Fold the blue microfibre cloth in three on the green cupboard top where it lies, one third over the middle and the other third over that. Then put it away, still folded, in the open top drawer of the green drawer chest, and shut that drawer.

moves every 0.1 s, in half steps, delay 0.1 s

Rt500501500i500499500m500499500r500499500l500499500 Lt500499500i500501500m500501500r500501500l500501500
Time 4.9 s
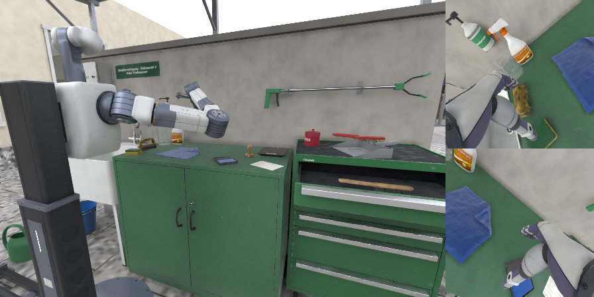C513 R464536555500600500535500594096t515488623i521606624m504606625r487607622l472604602e492525466 L360540603500600500466500406096t515512623i521394624m504394625r487393622l472396602e282532559

R496504506502504496500t500512501i500488501m500488500r500488500l500491505 L504504498t500489501i500512501m500512500r500512500l500509505
R489512515504512492500t500511501i500487501l500492504 L508512492500504500500i500513501l500508504
R485520525507520488500t500514501i500487501m500488500r500489500 L513518489t500485501i500513501m500512500r500512500
R482522531509524486500t500512500i500489500m500488500r500489500l501490504 L515522489500506500500t500487500i500512500m500512500r500512500l501510504
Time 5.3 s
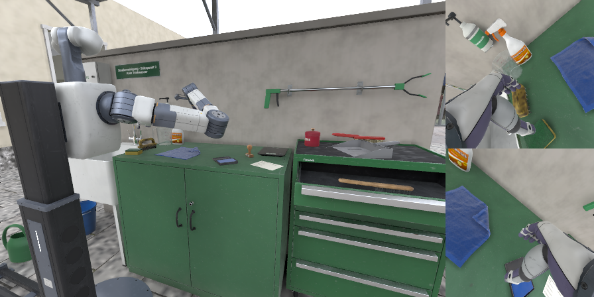C513 R463538557505600502541496591078t515500624i521592626m504594625r487595622l472595607e490526469 L361542602500600500464500407079t515500624i521408626m504406625r488405622l472405607e282533558

R480524533509522484500t500506501i500498500m500499500r500493500l500495502 L517524489502506498500t500487500i500511500m500512500r500512500l500513502
R480526533509522484500t501519500i500491500m500495500r500493500l500495501 L517524487502506498500t500488500i500510500m500512500r500512500l500513501
R480528535509524484500t500504500i500499500m500499500l500497500 L515520487t500488500i500511500m500512500r500512500l500510500
R478528537509526484500t501518498i500490500m500493500e475500551 L515518487500506500500t500490500i500511500m500512500r500511500l500508499
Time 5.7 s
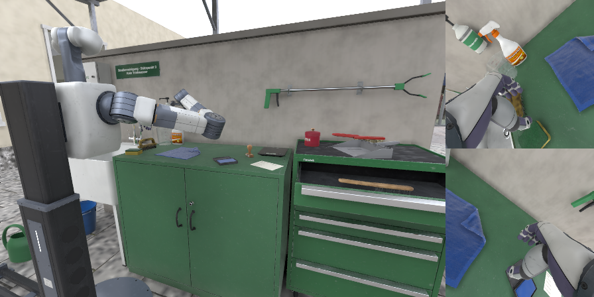C513 R460543564516598507555485583055t516516625i521584626m504588625r488586622l473587609e486529478 L365547600501600501461501408049t515485624i521421626m504421625r488420622l473421609e283536557

R478528539511528485500t499494500i500501500m500496500e475488553 L513518491500506500500t500497500i500503500m500501500r500506500l500504500
R476528541511530483500t500493500e471486556 L513518491502506500500t501483497i500509498m500505499r500504500l500504500
R473532543511530481500e460490564 L511518491502506498500t500498499i500503499m500502499
R473532545511530479500e454486567 L511518491502508498500t501486497i500511498m500507499l500501500
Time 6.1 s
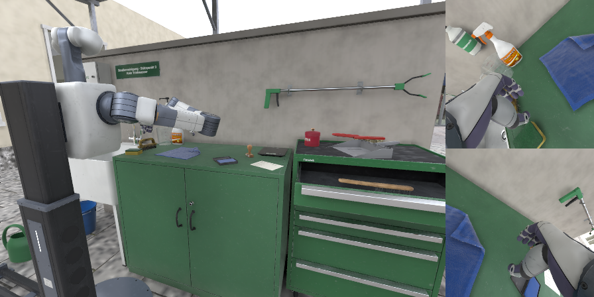C513 R455549572529595510568472568059t515511625i521584626m504584625r488585622l473587609e479527490 L367550598501600502457502410028t516472623i521431624m504428625r488428622l473426609e283538557

R475534545511526481500e452482565 L511518491t499505501i500498501m500499500
R475532545509522484500e450488559 L513516491500506500500t499505501m500500501
R475534545507516490500e453484553 L515518489500504500500t499508502i500494501
R475534547504510494500e457478546 L515518489
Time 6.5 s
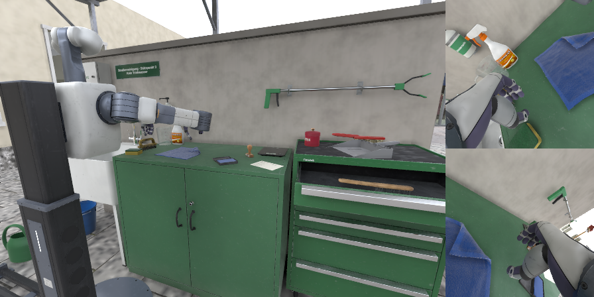C513 R451556582541591510574460555060t515509625i521584626m504584625r488585622l473587609e470524502 L370554596501600502453503412033t515476624i521430625m504428625r488428622l473426609e283540556

R475536547e459472542 L515520489
R473540549e456474541 L515520489
R475538549e456472539 L515520489
R477534545e456478535 L515520489
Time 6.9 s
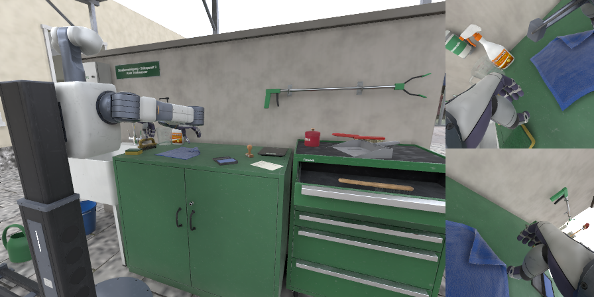C513 R446564591543590510574459553060t515509625i521584626m504584625r488585622l473587609e461519511 L373558593501600502453503412034t515478625i521429625m504429625r488428622l473426609e285542555

R486522531e471488520 L510514493
hold
R498502502
hold
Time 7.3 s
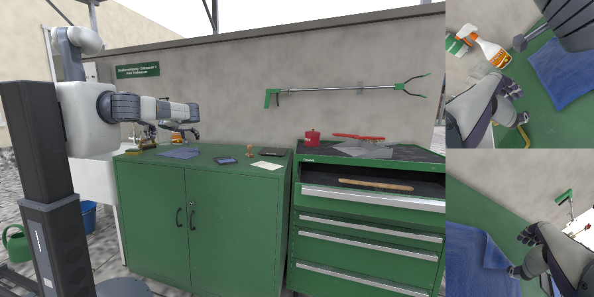C513 R444566595542590510574459553060t515509625i521584626m504584625r488585622l473587609e457517514 L374560592501600502453503412034t515478625i521429625m504429625r488428622l473426609e286543555

hold
R502518498500502500500e498496502
R504534496e496494504
R504544496502502500500e494496504
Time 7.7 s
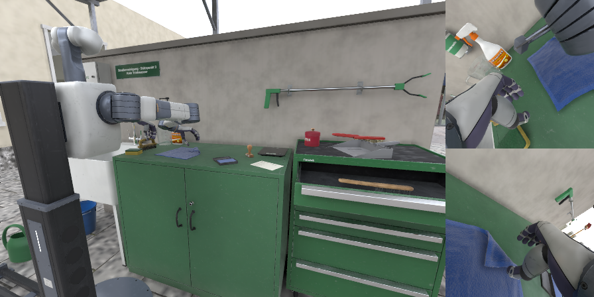C513 R444570595542590510575459552060t515509625i521584626m504584625r488585622l473587609e456517514 L374560593501600502453503412034t515478625i521429625m504429625r488428622l473426609e286543555

R504546496e492496506
R504544496502502500500e487494509
R506536496e492492506
R510520499e496490504
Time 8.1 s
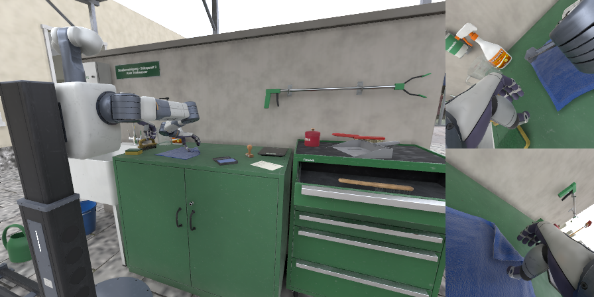C513 R445578594543590510575458551060t515509625i521584626m504584625r488585622l473587609e454516515 L374560593501600502453503412034t515478625i521429625m504429625r488428622l473426609e286543555

R516508501e500486502
R526502508e504482498
R533500514e504486498
R535500522
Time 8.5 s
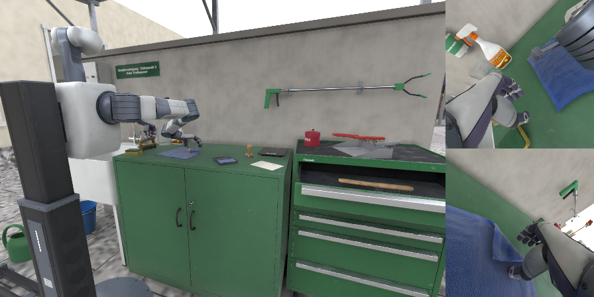C513 R450579596543590510575458551060t515509625i521584626m504584625r488585622l473587609e455513516 L374560592501600502453503412034t515478625i521429625m504429625r488428622l473426609e286543555

R531500526
R522496527
R514490527
R510484529
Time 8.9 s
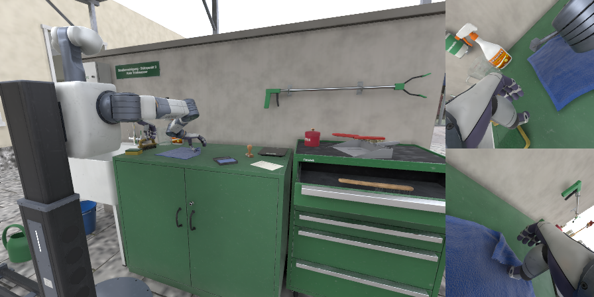C513 R455579601542590510575459551060t515509625i521584626m504584625r488585622l473587609e453513516 L374560593501600502453503412034t515478625i521429625m504429625r488428622l473426609e286543555

R510480529
R512480529
R514480529
R527484524
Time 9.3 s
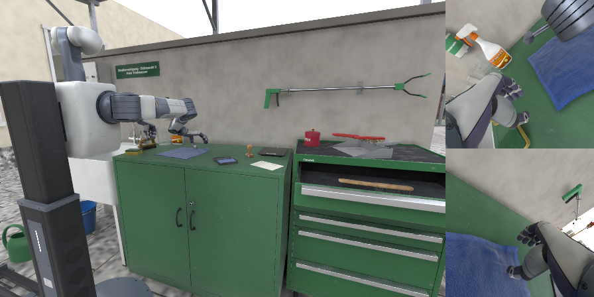C513 R457575607542590510575459551060t515509625i521584626m504584625r488585622l473587609e450512518 L374560593501600502453503412034t515478625i521429625m504429625r488428622l473426609e286543555

R543486517
R558492509
R564498504t500505500i500495500m500494500r500494500l500494500
R552502499t500511500i500489500m500488500r500488500l500488500
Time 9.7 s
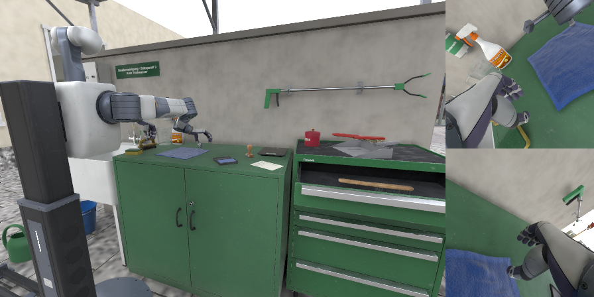C513 R467573609542590510575459551058t515510625i521584626m504583626r488584622l473585609e453512517 L374560592501600502453503412034t515478625i521429625m504429625r488428622l473426609e286543555

R534498494t500511500m500488500r500488500l500489500
R509476484t500509500i500494500m500494500r500495500l500495500
R490458473t500503500i500496500m500497500r500497500l500498500
R478462467500500502500t500500499
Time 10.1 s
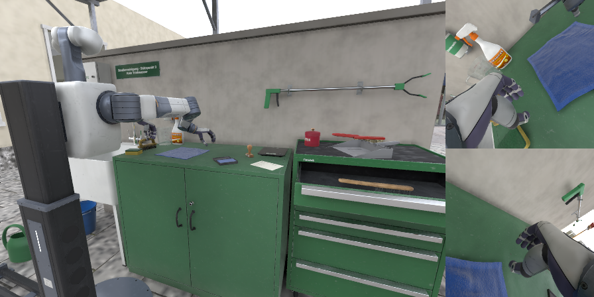C513 R471569607543590510575458551037t515521625i521573626m504572626r488574622l473575609e458508514 L374560593501600502453503412034t515478625i521429625m504429625r488428622l473426609e286543555

R476478465498498504500t500504499i500495499m500498499 L502500498
R476492463496492508500t499501500i500499500m500500499 L506504498
R478498461493486510500 L510508497500502500500
R476500459491478516500m500501500 L512510493
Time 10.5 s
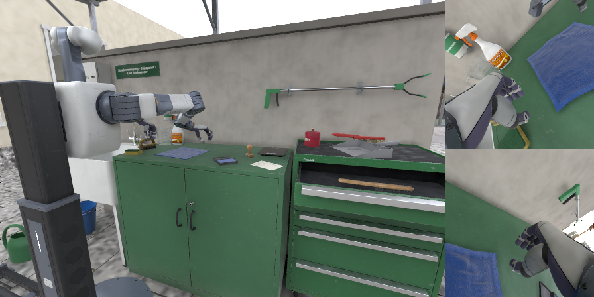C513 R466566599538592510574463556034t515522624i521571626m504571625r488572622l473574609e464504509 L375560592501600502453503412034t515478625i521429625m504429625r488428622l473426609e286543555

R474500456491474519500m500500501 L517512491
R475500454489472523500 L519514491
R473500452488470525500 L523516491500502500500
R473502452487468525500 L523516489
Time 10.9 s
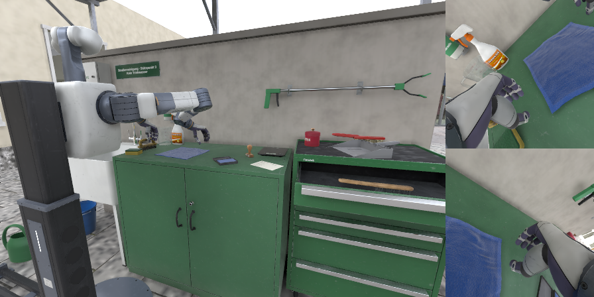C513 R460566590522597509566478572034t515522625i521571626m504571626r488572622l473574609e475500499 L379563590501600502452503412034t515478625i521429625m504429625r488428622l473426609e289545555

R473504452489470523500 L525518487
R471502452489474521500 L523518487
R471502452491478518500 L523518489500502500500
R471504452493482514500 L523516491
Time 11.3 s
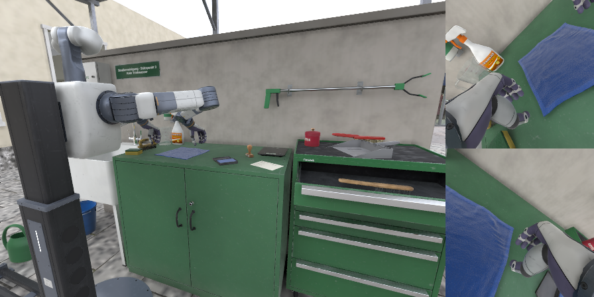C513 R453567580506600505554492584034t515522625i521571626m504571626r488572622l473574609e482499489 L383567588501600502451503413034t515478625i521429625m504429625r488428622l473426609e293547555

R469506450495488510500 L521516491
R467508448498494506500 L521514491
R463510446 L519514491
R463516446 L519514491
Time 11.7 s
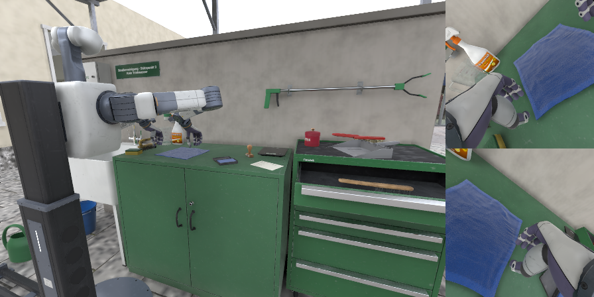C513 R446568569502600503549496587034t515522625i521571626m504571626r488572622l473574609e486500484 L388570586501600502451503413034t515478625i521429625m504429625r488428622l473426609e296549554

R463520446 L519514491
R469520450498500500500 L516512493
R474516458 L514510493
R483510475
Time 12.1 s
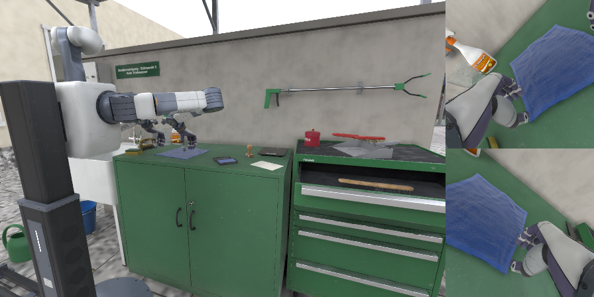C513 R440572559502600503549497587034t515522625i521571626m504571626r488572622l473574609e487502482 L391572585501600502451503413034t515478625i521429625m504429625r488428622l473426609e299550554

hold
L500500502
R500502500
hold
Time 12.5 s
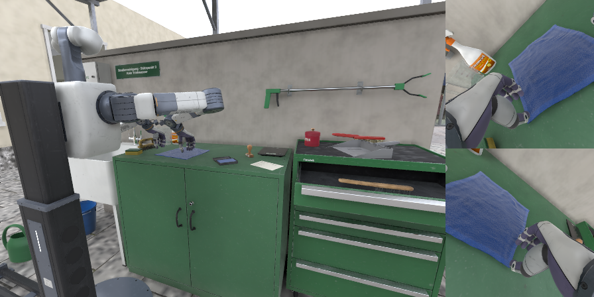C513 R439573558502600503549497587034t515522625i521571626m504571626r488572622l473574609e487502482 L391572585501600502451503413034t515478625i521429625m504429625r488428622l473426609e299550554

R496514504 L502512500
R489534511 L504536500
R487550515 L504552500
R491548512 L504550500
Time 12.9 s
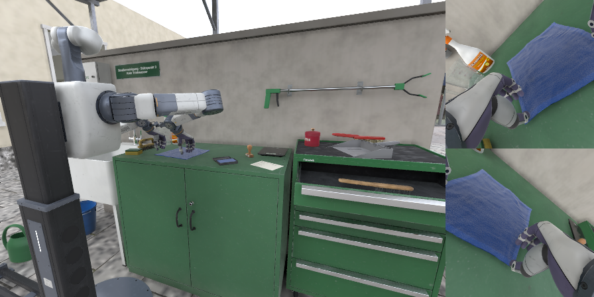C513 R437578560502600503549497587034t515522625i521571626m504571626r488572622l473574609e485505485 L392578585501600502451503413034t515478625i521429625m504429625r488428622l473426609e299553552

R496540506 L502540500502500500500e492512494
R498528500 L500528498
R500518500 L500516500
L500508500
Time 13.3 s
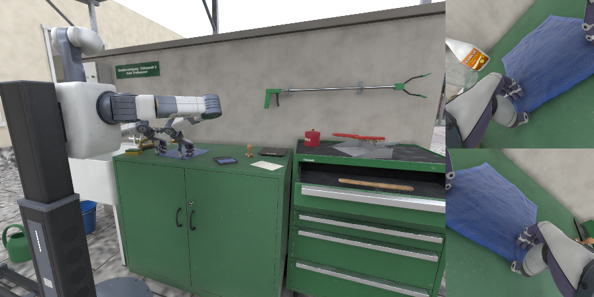C513 R437584561502600503549497587034t515522625i521571626m504571625r488572622l473574609e484509487 L392584585501600503451504413034t515478624i521429625m504429625r488428622l473426609e298555551

L500506500
Rt501500500
hold
Rt501506500i500494500m500495500r500494500l500495500 Lt501494500i500505500m500505500r500505500l500505500
hold
R500508498t500505500i500493500m500495500r500494500l500495500 L500508502m500505500r500505500l500505500
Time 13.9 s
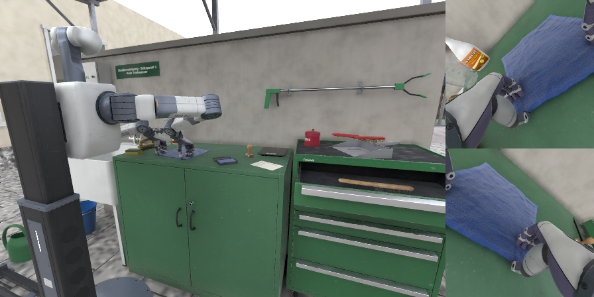C513 R437584561502600503549496587029t515524625i521569626m504569625r488569622l472572609e484509487 L392584584501600503451504413030t515476624i521431625m504431626r488430622l473428609e298555551

Rt500505500i500493500m500495500r500494500l500495500 Lt500495500i500505500m500505500r500505500l500505500
R500508498t500504500i500493499m500495500r500494500l500495500 L500508500t500496500i500505500m500505500r500505500l500505500
Rt500504500i500492499m500495500r500494500l500495500 L500510500t500496500i500505500m500505500r500505500l500505500
Rt500504500i500493499m500495500r500494500l500495500 Lt500496500i500505500m500505500r500505500l500505500
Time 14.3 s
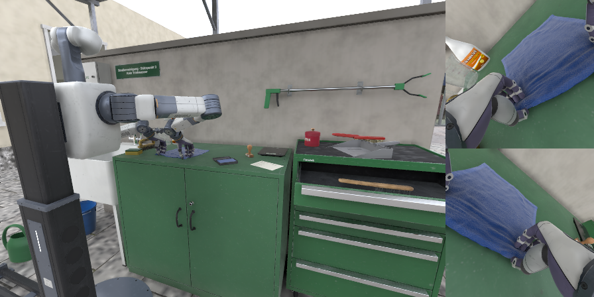C513 R437584560502600503549496587017t515530625i521561626m504562625r488562622l472566609e484509487 L392584585502600504451504413019t515470624i521436625m504437625r488437622l472435609e298555551

R500510500t500505500m500495500r500494500l500495500 Lt500495500i500505500m500505500r500505500l500505500
Rt500505500i500495500m500496500r500494500l500495500 L500510500498500500500t500495500i500505500m500505500r500505500l500505500
Rt500505500i500495500m500496500r500494500l500495500 Lt500495500i500505500m500505500r500505500l500505500
Rt500506500i500495500m500496501r500494500l500495500 Lt500495500i500505500m500505500r500505500l500505500
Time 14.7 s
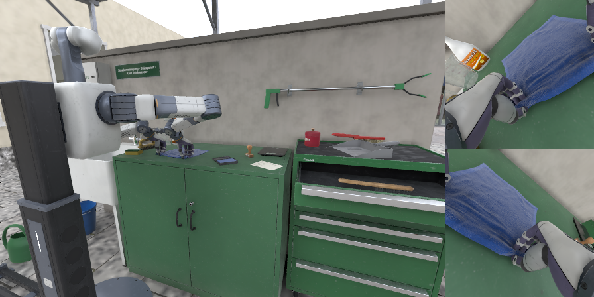C513 R437584561502600504549496587007t515534625i521556626m504557625r488554622l472559609e484509487 L392584584502600503451504413009t514466625i521442626m504443625r488443622l472441609e298555551

Rt500507499i500499499m500496500r500494499l500495500 Lt501494500i500506500m500505500r500506500l500505500
R500510498t500503499m500495500r500495499l500495500 Lt501497500i500507500m500505500r500506500l500506500
Rm500495500l500494500 Lt501498499i500507499m500506500r500506500l500506500
Rm500495500l501495500 Li500503498m500507499
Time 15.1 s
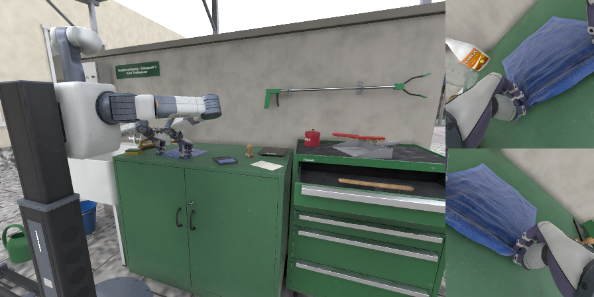C513 R437584561502600503549496587004t514535625i521556626m504552625r487548621l472553609e484509487 L393584585502600504451504413005t515466626i521445627m504447626r488450622l472447609e298555551

Rt501510497i500496499m500499499r500501500l501498500 L498510500t501487496i499508497m500503498
Rt503526491i499489496m500496497 Lt502471490i499515494m500505496
R500508498t505539481i499482492m501492495 L498510500t505458480i498522490m501508494
Rt506541477i498480490m501490494 Lt505457477i498524489m501510494
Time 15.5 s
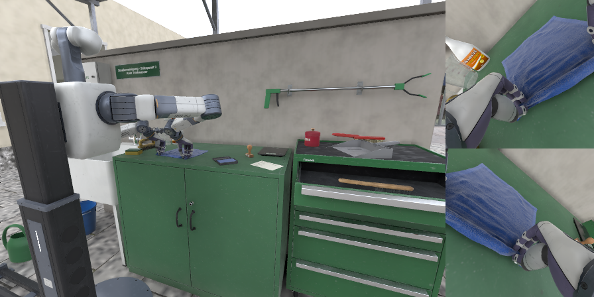C513 R437584560502600503549496587001t514538625i521555625m504552625r487548621l473550609e484509487 L392584584502600503451504413000t516463625i522447626m504449625r488453622l472451609e298555551

Rt506539478m501488494
Ri493483492 Li497524488
Ri495482491 Li498525488m501511494
R502508500 Lt505458476m501512494
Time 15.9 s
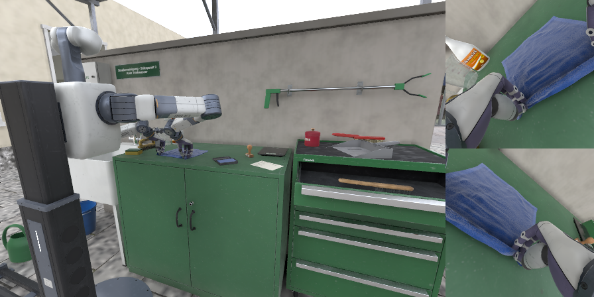C513 R436584560502600503549496587000t514540624i522554625m504553625r487548621l473550609e484509487 L392584584502600503451504413000t516462625i521447626m504449625r488453622l472451609e298555551

Ri498480490
hold
R502504500498500502500 L500506502
R504488502494500504500 L500490504494500506500
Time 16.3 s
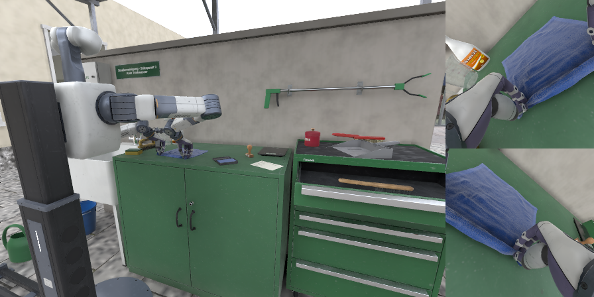C513 R437584560502600503549496587000t515540624i523554625m505553625r487548621l473550609e484509487 L392584584502600503451504413000t516462625i521447626m508449625r488453622l472451609e298555551

R506470506488500507500 L504472506490500507500
R509456513483502509500 L505456512485500509500
R511452517481502509500 L509452517481500511500
R516456527477500511500 L514456527477500513500
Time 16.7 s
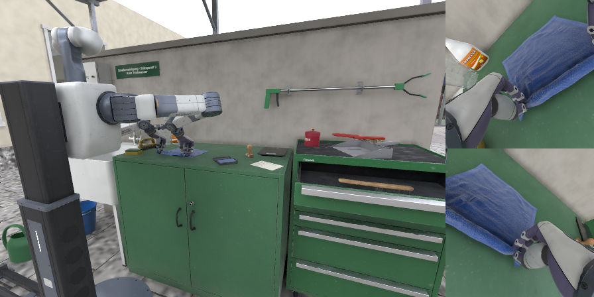C513 R438578562497600494549506587000t515540624i524554625m505553625r487548621l473550609e484504487 L393578586497600495451495413000t516462625i521447626m508449625r488453622l472451609e304550555

R518466533477500513500 L518466533477500515500t505457476
R515480525483500511500 L515480525483500509500m497511494
R506494508
Li497525488
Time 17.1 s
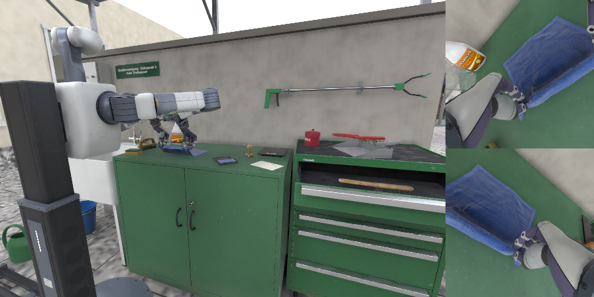C513 R440572566489598481548521585000t515540624i524554625m505553625r487548621l473550609e483501489 L396572590490598482452479415000t516462625i521448626m506449625r488453622l472451609e312544557

Lm500512493
Li497526487
Lt505457476m501512494
R502502502
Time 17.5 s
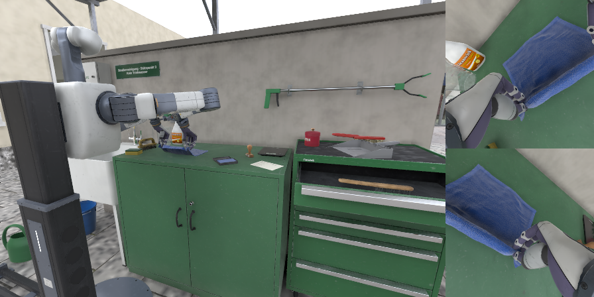C513 R440572566490598482548521585000t515540624i524554625m505553625r487548621l473550609e483501489 L395572590490598482452480415000t516462625i522447626m502451625r488453622l472451609e312544557

R502502502 L500502500
Lt505457476
hold
L500500502
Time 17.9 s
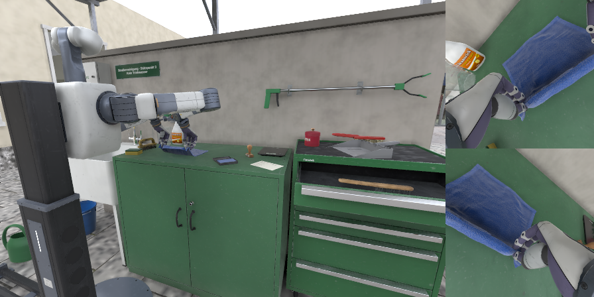C513 R440572566490598482548521585000t515540624i524554625m505553625r487548621l473550609e483501489 L396572590490598482452480415000t516461625i522447626m503451625r488453622l472451609e312544557

hold
hold
R502502502 L502500502500500502500
R511504517494500504500 L511504519494500504500
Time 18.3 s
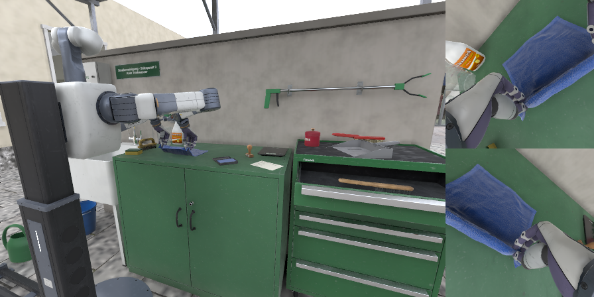C513 R440572566490598482548521585000t515540624i524554625m505553625r487548621l473550609e483501489 L396572590490598482452480415000t516461625i522447626m503450625r488453622l472451609e312544557

R520506535488500507500 L520508535488500507500
R527510548485500509500 L527510548483500509500
R527514548483500509500 L527512548483500509500
R522518537484500507500 L520516537483500509500
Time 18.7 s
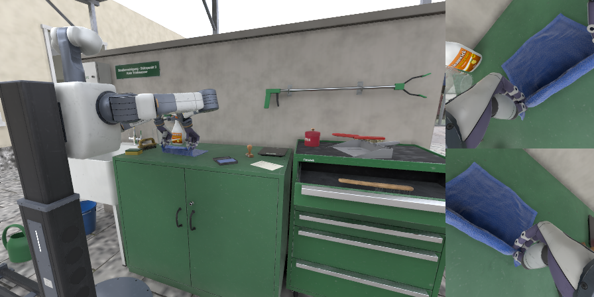C513 R444574573485595474547530583000t515540624i524554625m505553625r487548621l473550609e479503494 L399574597485595474453470417000t516461625i522447626m503451625r488453622l472451609e322539558

R515520525486500507500 L513520525486500507500
R507526514488500507500 L507526516488500507500
R507526510490500507500t505537479i496481491m500489494 L505528510490500507500
R504520506t503525487i496489494m500496496r500505501l498505501 L504518506t503470485i498516493m502503497r499494500l499495501
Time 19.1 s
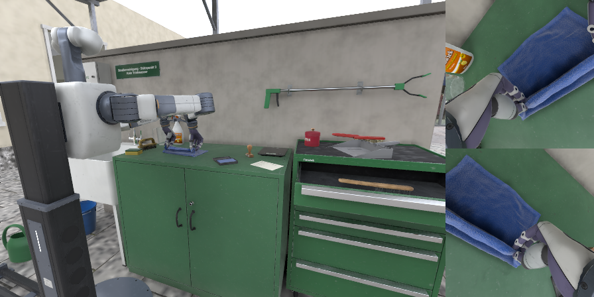C513 R446578577480591464545541579000t515540624i524553625m505552625r487548621l473550609e475507499 L402578602480591464455458421000t516462625i522447626m503451625r488453622l472451609e331535557

R504508504498500502500t501501497i498505499m500509499r500511501l498514501 L502508504498500502500t500496497i499495500m501489500r499487501l498487501
Rt501483500i500515500m500516500r499521500l500518500 L500500502t498515499i498483499m501483500r500478500l499480501
Rt501479501i500516500m500518501r500517500l500515500 Lt498518500i497482500m500485500r500483500l501480499
Rt500480502i500514500m500513501l501507499 Lt499521500i497483498m500485500r501492499l502488499
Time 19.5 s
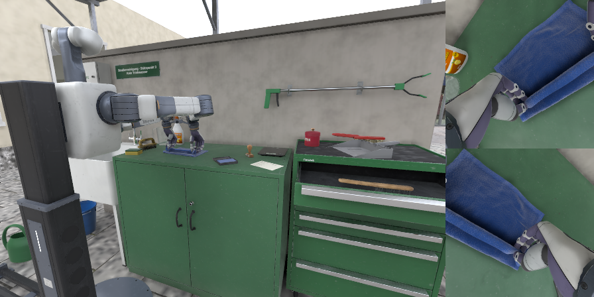C513 R447580578479590462544543579015t515534623i521564625m504564624r487563622l472565610e474508500 L402580602478590462456456422013t515466624i522438626m504438625r487436622l470435611e333535557

Rt500492501i500505500m500505500r501505500l501507499 Lt500508500i499493499m500492500r501495499l502494499
Rt500499500 Lt500501500i499499499m500496500
Rt500502500m500499500 Lr500497500
Rl500501500
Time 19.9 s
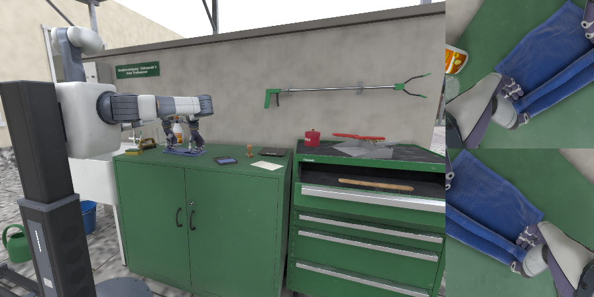C513 R447580578479590462544543579036t515521624i521572625m504572625r488571622l473574609e474508500 L402580602478590462456456422036t515479624i521428625m504428625r488429621l473426609e333535557

R500498502 L500500502
hold
L502498502
R502500502
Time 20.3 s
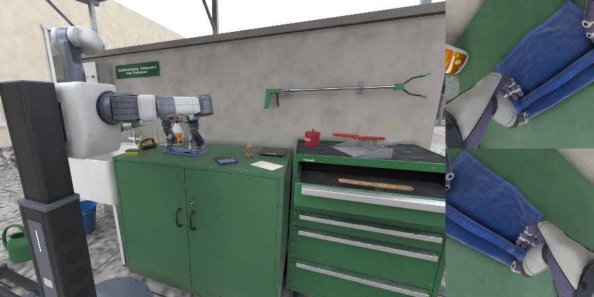C513 R447580578479590463544543579034t515522624i521572625m504572625r488571622l472574609e474508500 L402580603478590462456456422035t515478624i521428625m504428625r488428622l473426609e333535557

R504500504 L504498504
R509496515508500494500 L509496515508500494500
R514492529517500491500 L516492529517500491500
R522490539521500487500 L520490539521500487500
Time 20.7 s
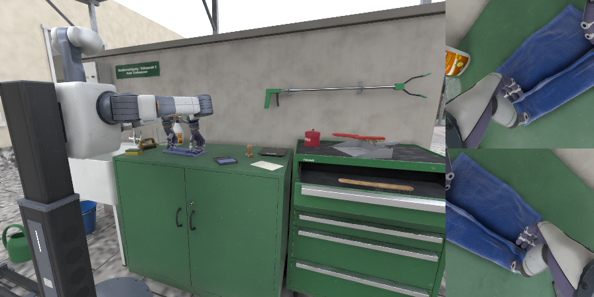C513 R449579582482593467546538581034t515522624i521572625m504571625r488571622l472574609e474507500 L404579606481592467455462419035t515478624i521428625m504428625r488428622l473426609e333534557

R524490543523500487500 L524490543523500487500
R527488548525500485500 L525488548525500485500
R527484550525500485500 L527486550525500485500
R529482552525500485500 L527482552527500486500
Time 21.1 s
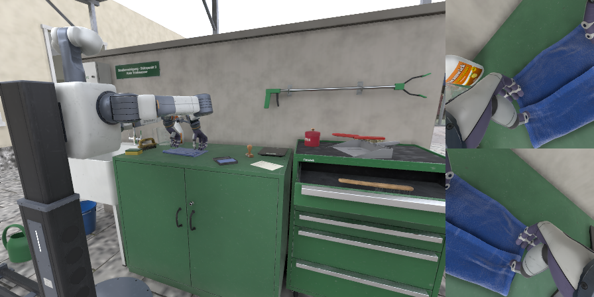C513 R455577592491598483548520585034t515522624i521572625m504571625r488571622l472574609e473507501 L410577616490598482452480415035t515478624i521428625m504428625r488428622l473426609e334533557

R527482552527500486500 L527482554527500486500e506488502
R525484548527500486500e494492508 L523484549527500486500
R522486539523500487500 L520486541523500487500
R513490523514500493500 L511492523515500491500
